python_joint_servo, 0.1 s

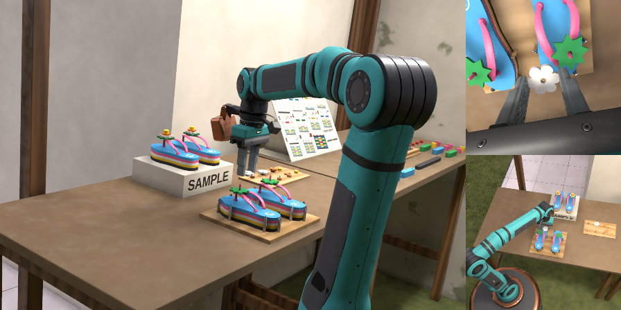R joints 13 -13 116 0 78 -32, 502 -105 133, 0 0 -100, -33 94 -1, 37. Camera -636 732 526, 80 -55 -25, -54 -83 11
arm.servo_j([0.232, -0.235, 2.017, -0.004, 1.355, -0.566])
arm.gripper.move(0.037)

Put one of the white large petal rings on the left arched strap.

arm.servo_j([0.183, -0.277, 2.061, 0.003, 1.358, -0.517])
arm.gripper.move(0.027)
